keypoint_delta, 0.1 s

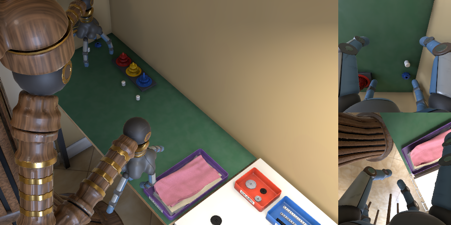R -73 1323 849, -3 100 4, 83 5 -55, 28, tips 0 -24 179, 146 0 157, 0 24 179, -146 0 158. L -340 1472 1684, 0 100 0, -100 0 8, 180, tips 0 100 179, 100 0 179, 0 -100 179, -99 0 179. Base. Camera 2297, 2 75 66, 100 -3 0

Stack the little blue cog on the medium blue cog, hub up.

R500500500500500500500500500t500500500i500500500m500500500r500500500 L499504502504500500495500501t500501500i500500500m500500500r500500500 B500500500
